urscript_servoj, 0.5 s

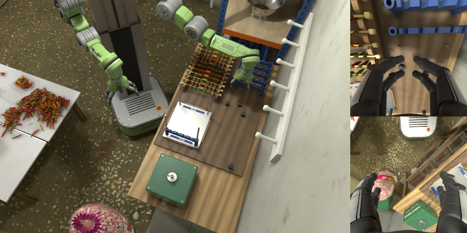R joints -11 -31 92 57 106 164 27, 441 -126 255, 0 0 -100, 0 100 0, 126, tips 18 -74 147, 18 74 147, -18 74 147, -18 -74 147. L joints 33 31 28 36 144 115 -28, 552 497 123, 2 -2 -100, 73 68 0, 17, tips 18 17 147, 18 -17 147, -18 -16 146, -18 16 146. Torso joints 804. Base. Camera 1180 -143 1373, -42 17 -89, 38 92 -1
servoj([-0.1939, -0.5349, 1.6039, 0.9912, 1.8477, 2.8579, 0.4714]) # right
rq_move(0) # right
set_thumb([0.018, -0.074, 0.147]) # right
set_index([0.018, 0.074, 0.147]) # right
set_middle([-0.018, 0.074, 0.147]) # right
set_ring([-0.018, -0.074, 0.147]) # right
servoj([0.5801, 0.5353, 0.4850, 0.6283, 2.5057, 2.0103, -0.4947]) # left
rq_move(220) # left
set_thumb([0.018, 0.017, 0.147]) # left
set_index([0.018, -0.017, 0.147]) # left
set_middle([-0.018, -0.016, 0.146]) # left
set_ring([-0.018, 0.016, 0.146]) # left
set_torso([0.804])
set_base([0.000, 0.000, 0.0000])

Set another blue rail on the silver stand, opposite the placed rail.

servoj([-0.1940, -0.5335, 1.6033, 0.9900, 1.8476, 2.8578, 0.4716]) # right
servoj([0.6300, 0.4800, 0.6045, 0.5684, 2.4427, 1.9318, -1.3554]) # left
set_thumb([0.018, 0.016, 0.146]) # left
set_index([0.018, -0.017, 0.146]) # left
set_ring([-0.018, 0.017, 0.146]) # left
set_base([0.000, 0.000, 0.0001])
